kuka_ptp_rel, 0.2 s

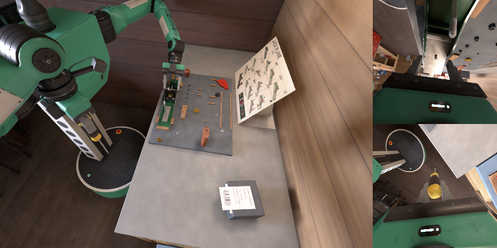R joints 116 60 -77 127 -56 108 5, 375 -255 335, 0 1 -100, 94 -35 -1, 28. L joints 94 79 -110 131 110 -40 -45, 426 223 78, 12 -69 -71, 99 17 0, 64. Torso joints 612. Base. Camera 694 -435 716, -15 57 -81, 95 31 4

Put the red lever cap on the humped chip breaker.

R: GRIP(0.2)
L: PTP_REL {A1 0.70, A2 1.05, A3 0.88, A4 -0.39, A5 1.27, A6 -2.07, A7 -0.55}
